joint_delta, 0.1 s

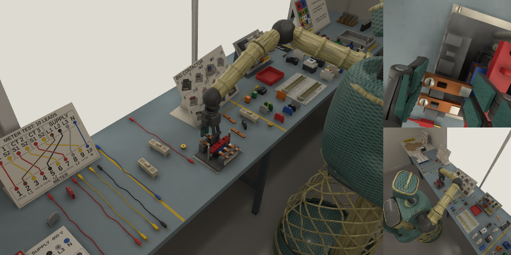R joints 107 -16 69 81 -69 -68 -2, 583 402 91, 0 0 -100, -100 -2 0, 56. Torso joints 630. Base. Camera -259 1376 1298, 52 -53 -67, -71 -70 0

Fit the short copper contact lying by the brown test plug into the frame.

R493500499499493501502494 B500500500
